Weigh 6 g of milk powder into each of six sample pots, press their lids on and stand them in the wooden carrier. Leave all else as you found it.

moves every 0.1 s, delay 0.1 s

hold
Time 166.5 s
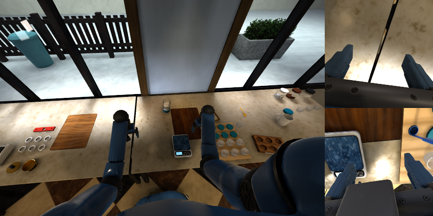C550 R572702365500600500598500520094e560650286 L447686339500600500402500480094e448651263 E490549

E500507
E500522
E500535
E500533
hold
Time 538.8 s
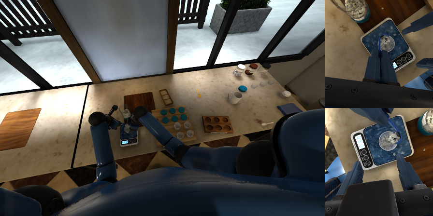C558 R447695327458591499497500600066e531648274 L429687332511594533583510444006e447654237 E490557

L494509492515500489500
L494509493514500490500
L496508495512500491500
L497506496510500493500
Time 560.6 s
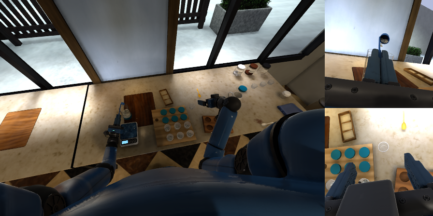C558 R574662366481574564596500528094e558654262 L420695354511469595599496487006e437651253 E490557

L500501499
L499499494496501501500
L499495494492501502500
L499492494488500503500
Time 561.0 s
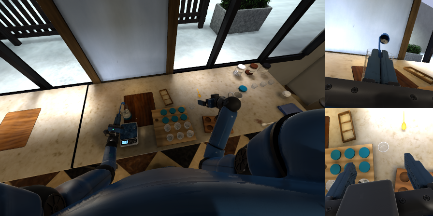C558 R574662365481575564596500528094e559654261 L421695354512472595599496486006e438651251 E490557

L500490495485500504500
L500489496482500505500
L499489497482500505500
L498489499483499505500
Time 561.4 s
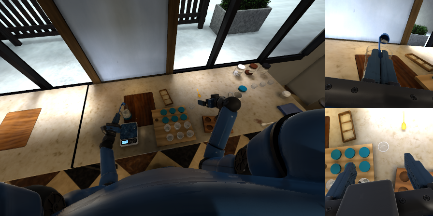C558 R574662366481574564596500528094e558654262 L421691353514495599599498486006e447654235 E490557

L499489500484500504500
L500488500484500504500
L500489500482501505500
L499488502482502506500
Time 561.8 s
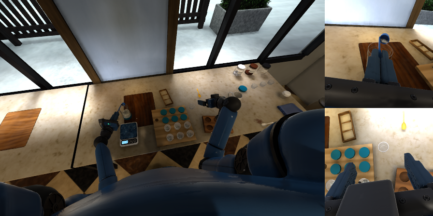C558 R574662366481574564596500528094e559654262 L420685352513524596599502487006e451654227 E490557

L499489503481502506500
L498488505479505508500
L497486508476509511500
L496484511474512512500
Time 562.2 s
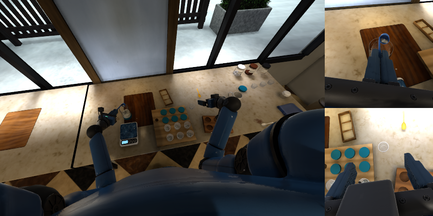C558 R574662366481574564596500528094e558654262 L420680354514553584597508479006e448654232 E490557

L497484513474513512500
L498488510480510510500
L500494504490505505500
hold
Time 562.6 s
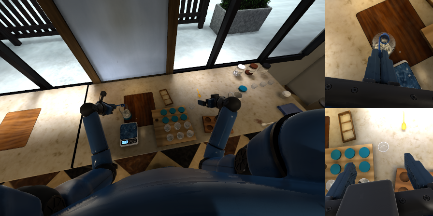C558 R574662366481575564596500528094e559654261 L419674358515579559591512461006e440651252 E490557

hold
hold
hold
hold
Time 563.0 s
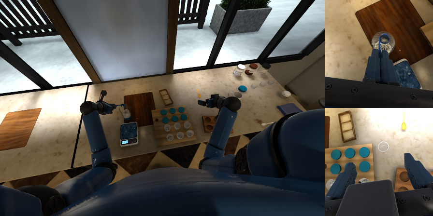C558 R574662366481574564596500528094e558654262 L419673359515580559591512460006e439651254 E490557

L502496508489506505500
L506490513479512511500
L514487512482517514500
L525491507490521513500
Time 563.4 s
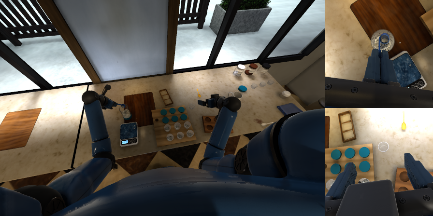C558 R574662366481574564596500528094e559654262 L420672362513589544586512450006e437647265 E490557

L535494501497525513500
L541497497501528512500
L538500496503529510500
L530503499502529509500
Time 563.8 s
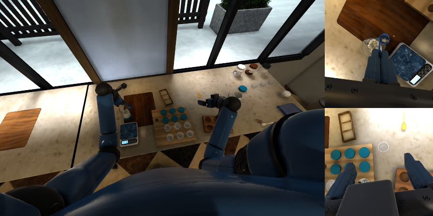C558 R574662366481574564596500528094e558654262 L436669363508594533553523419006e441645271 E490557

L523505502501530509500
L520506503501530508500
L520507502501530508500
L521507501501530508500
